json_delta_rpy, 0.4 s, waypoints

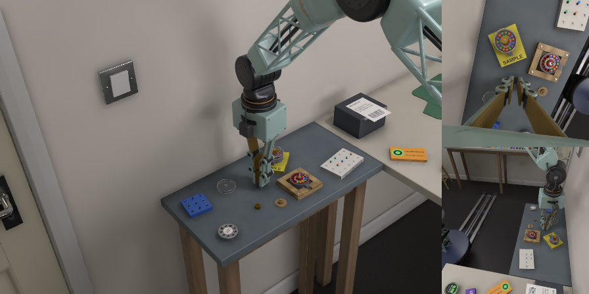R 960 -64 32, 0 0 -100, -99 -17 0, 11. Camera 70 636 990, 67 -43 -60, -58 -81 -7

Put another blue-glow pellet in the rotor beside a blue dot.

{"arm": {"position": {"x": -0.1, "y": -0.8, "z": -10.0}, "rotation": {"roll": 0.0, "pitch": 0.0, "yaw": 0.2}}}
